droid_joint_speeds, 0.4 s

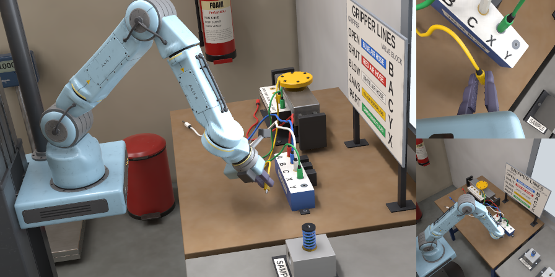R joints 22 42 -15 113 -82 -40 -156, 560 -225 74, 53 17 -83, 72 -60 34, 13. Torso joints 510. Camera 370 -1591 870, 4 90 -43, 99 -9 -11

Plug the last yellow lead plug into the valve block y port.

[0.24, -0.01, 0.26, 0.11, 0.77, -0.25, -0.16, 1.00, -0.001]
